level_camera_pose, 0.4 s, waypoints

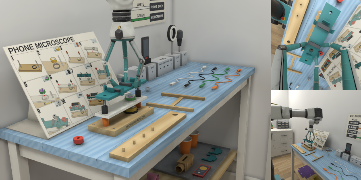R -43 292 1084, 1 100 -2, -82 2 57, 57, tips 0 -43 199, 26 15 198, -26 18 198. Base. Camera 412, -1 28 96, 100 3 0
R489573521501600498418502557057t500500500i500500500m500500500 B500500500

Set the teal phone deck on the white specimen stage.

R489575521500600498419502559042t499523496i499488498m509482496
